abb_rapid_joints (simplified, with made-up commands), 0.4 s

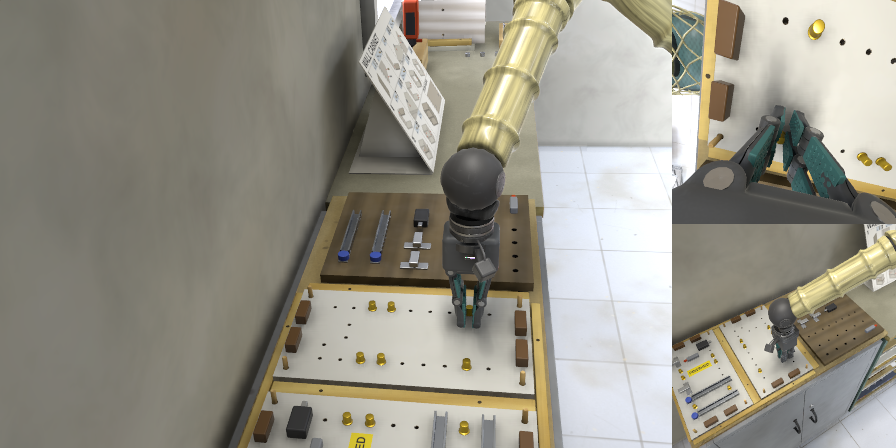R joints 133 27 46 112 -59 -61 -20, 663 -74 54, 1 -1 -100, 99 -14 1, 10. Torso joints 547. Base. Camera 770 837 777, 8 -85 -52, -100 -4 -9
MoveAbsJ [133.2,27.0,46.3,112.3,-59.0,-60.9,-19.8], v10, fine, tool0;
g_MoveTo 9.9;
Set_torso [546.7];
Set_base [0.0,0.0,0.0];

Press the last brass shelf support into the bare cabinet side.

MoveAbsJ [132.8,27.2,46.0,112.4,-58.9,-60.2,-20.1], v20, fine, tool0;
g_MoveTo 0.1;
Set_torso [544.9];
Set_base [0.1,0.0,0.0];
